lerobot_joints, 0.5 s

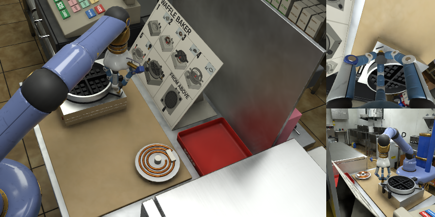R joints 10 44 57 70 -37 84 -134, 566 190 129, 0 0 -100, -100 7 0, 22, tips 0 -19 146, 17 9 145, -17 10 145. Torso joints 480. Base. Camera 256 -578 938, 37 56 -74, 88 -46 8
{"j1.pos": 10.0, "j2.pos": 44.4, "j3.pos": 57.2, "j4.pos": 69.9, "j5.pos": -36.6, "j6.pos": 83.8, "j7.pos": -133.5, "grip.pos": 16, "thumb_x.pos": 0.0, "thumb_y.pos": -18.7, "thumb_z.pos": 145.7, "index_x.pos": 16.9, "index_y.pos": 9.3, "index_z.pos": 145.4, "middle_x.pos": -16.8, "middle_y.pos": 9.7, "middle_z.pos": 145.4, "t1.pos": 480.0, "forward.pos": 0.0, "left.pos": 0.0, "turn_left.pos": 0.0}

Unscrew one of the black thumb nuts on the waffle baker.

{"j1.pos": 9.4, "j2.pos": 44.0, "j3.pos": 56.1, "j4.pos": 69.9, "j5.pos": -35.8, "j6.pos": 83.4, "j7.pos": -128.8, "grip.pos": 17, "thumb_x.pos": 0.0, "thumb_y.pos": -19.8, "thumb_z.pos": 145.7, "index_x.pos": 18.4, "index_y.pos": 10.1, "index_z.pos": 145.7, "middle_x.pos": -18.0, "middle_y.pos": 9.9, "middle_z.pos": 145.6, "t1.pos": 480.0, "forward.pos": 0.0, "left.pos": -0.2, "turn_left.pos": 0.0}
